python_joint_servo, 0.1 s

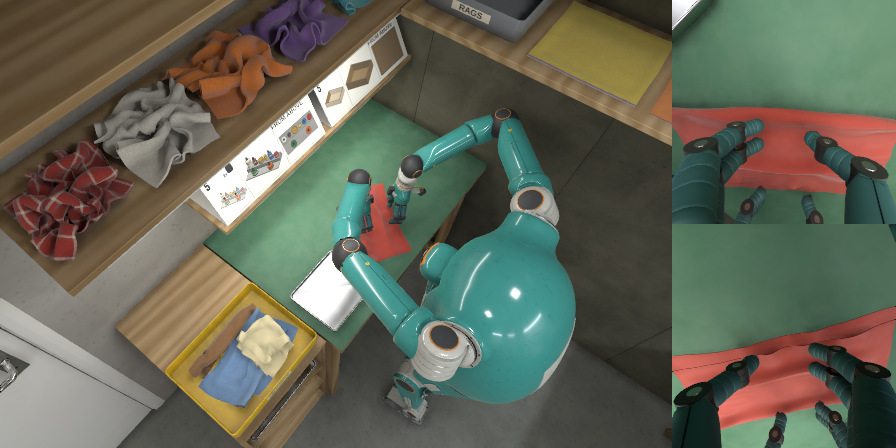R joints 72 69 -79 114 -100 62 106, 413 -206 34, 7 17 -98, -73 68 7, 53, tips 0 -36 145, 12 35 146, -12 35 146. L joints 93 7 -84 53 -85 76 28, 472 -112 34, -8 -6 -99, 82 -57 -4, 44, tips 0 31 145, 12 -30 147, -12 -30 147. Torso joints 478. Base. Camera 41 611 1422, 31 -41 -86, -78 -62 1
right.servo_j([1.262, 1.208, -1.378, 1.998, -1.743, 1.079, 1.843])
right.gripper.move(0.053)
right.move_thumb(0.000, -0.036, 0.145)
right.move_index(0.012, 0.035, 0.146)
right.move_middle(-0.012, 0.035, 0.146)
left.servo_j([1.627, 0.129, -1.466, 0.926, -1.492, 1.326, 0.492])
left.gripper.move(0.044)
left.move_thumb(0.000, 0.031, 0.145)
left.move_index(0.012, -0.030, 0.147)
left.move_middle(-0.012, -0.030, 0.147)
torso.move(0.478)
base.move(0.000, 0.000, 0.000)

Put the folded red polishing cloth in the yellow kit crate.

right.servo_j([1.246, 1.205, -1.384, 1.995, -1.768, 1.064, 1.838])
right.gripper.move(0.054)
right.move_thumb(0.000, -0.037, 0.145)
left.servo_j([1.619, 0.113, -1.475, 0.905, -1.500, 1.320, 0.487])
left.move_thumb(0.000, 0.031, 0.146)
